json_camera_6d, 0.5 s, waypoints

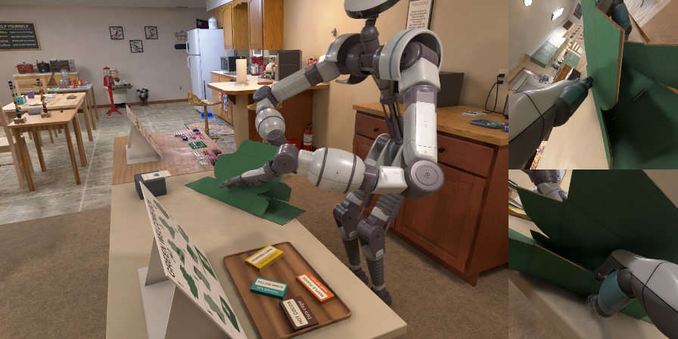R -30 66 1446, -29 96 7, -73 -17 -66, 0, tips 21 44 151, 34 59 153, 6 64 154. L -32 131 1252, -32 94 16, 74 35 -58, 31, tips 66 -131 89, 37 -177 120, 7 -190 126. Base. Camera 586, -2 -94 -35
{"right": {"position": [-0.030, 0.066, 1.446], "rotation": [0.621, 0.243, -0.745, -0.729, -0.170, -0.663], "gripper": 0.000, "thumb": [0.021, 0.044, 0.151], "index": [0.034, 0.059, 0.153], "middle": [0.006, 0.064, 0.154]}, "left": {"position": [-0.032, 0.131, 1.252], "rotation": [0.596, 0.068, 0.800, 0.738, 0.345, -0.579], "gripper": 0.031, "thumb": [0.066, -0.131, 0.089], "index": [0.037, -0.177, 0.120], "middle": [0.007, -0.190, 0.126]}, "base": [0.000, 0.000, 0.000]}

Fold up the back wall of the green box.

{"right": {"position": [-0.034, 0.080, 1.450], "rotation": [0.620, 0.250, -0.744, -0.727, -0.174, -0.664], "gripper": 0.000, "thumb": [0.025, 0.070, 0.142], "index": [0.029, 0.045, 0.146], "middle": [0.007, 0.055, 0.149]}, "left": {"position": [-0.034, 0.139, 1.253], "rotation": [0.599, 0.088, 0.796, 0.736, 0.331, -0.591], "gripper": 0.037, "thumb": [0.077, -0.125, 0.094], "index": [0.037, -0.177, 0.120], "middle": [0.007, -0.190, 0.126]}, "base": [0.000, 0.000, 0.000]}
